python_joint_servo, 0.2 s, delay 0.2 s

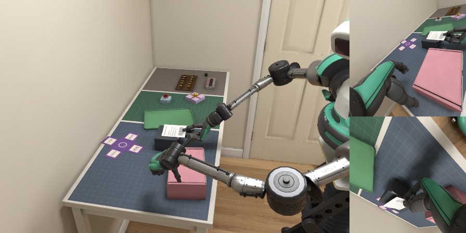R joints 67 51 -92 90 29 -41 -111, 626 -249 88, 99 3 -15, -15 1 -99, 0, tips 14 39 124, 23 48 125, 7 54 124, -10 40 61, -21 40 55. L joints 70 32 -70 60 94 -54 -10, 623 119 146, -16 -26 -95, -84 55 0, 85, tips 15 4 125, 23 -97 125, 6 -97 125, -10 -40 66, -21 -39 59. Torso joints 352. Base. Camera 419 933 888, 18 -84 -51, -98 -20 -2
right.servo_j([1.167, 0.882, -1.608, 1.576, 0.507, -0.720, -1.942])
right.gripper.move(0.000)
right.move_thumb(0.014, 0.039, 0.124)
right.move_index(0.023, 0.048, 0.125)
right.move_middle(0.007, 0.054, 0.124)
right.move_ring(-0.010, 0.040, 0.061)
right.move_little(-0.021, 0.040, 0.055)
left.servo_j([1.230, 0.561, -1.224, 1.049, 1.647, -0.935, -0.183])
left.gripper.move(0.085)
left.move_thumb(0.015, 0.004, 0.125)
left.move_index(0.023, -0.097, 0.125)
left.move_middle(0.006, -0.097, 0.125)
left.move_ring(-0.010, -0.040, 0.066)
left.move_little(-0.021, -0.039, 0.059)
torso.move(0.352)
base.move(0.000, 0.000, 0.000)

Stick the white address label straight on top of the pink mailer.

right.servo_j([1.143, 1.049, -1.553, 1.860, 0.306, -0.804, -1.798])
right.move_thumb(0.016, 0.052, 0.120)
right.move_index(0.022, 0.046, 0.124)
right.move_middle(0.006, 0.049, 0.123)
right.move_ring(-0.010, 0.041, 0.056)
right.move_little(-0.021, 0.041, 0.052)
left.servo_j([1.230, 0.559, -1.224, 1.046, 1.648, -0.936, -0.185])
left.move_index(0.023, -0.096, 0.126)
left.move_little(-0.021, -0.039, 0.060)
